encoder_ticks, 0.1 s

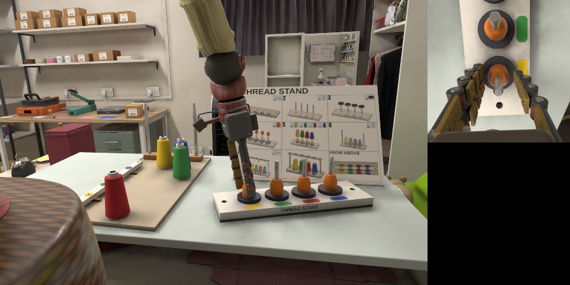R joints 29 17 43 90 -17 23 57, 503 -302 865, 5 -16 -99, -95 -31 0, 46. Torso joints 259. Base. Camera -169 -351 1142, 95 18 -25, 17 -98 -3
2383,2245,2536,3074,1856,2310,2701,46,259,0,0,2048

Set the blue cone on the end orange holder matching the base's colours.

2383,2221,2522,3088,1870,2332,2686,46,260,0,0,2048
